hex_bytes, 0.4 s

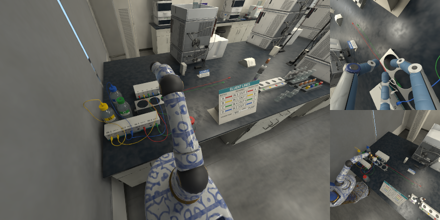R 88 532 742, 58 74 33, -64 67 -37, 30, tips 0 -23 147, 20 12 147, -20 12 147. Base. Camera 796, 0 75 66, 100 0 0

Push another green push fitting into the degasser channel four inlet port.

800800800800800800C968008008008008008008008008007F26F8800
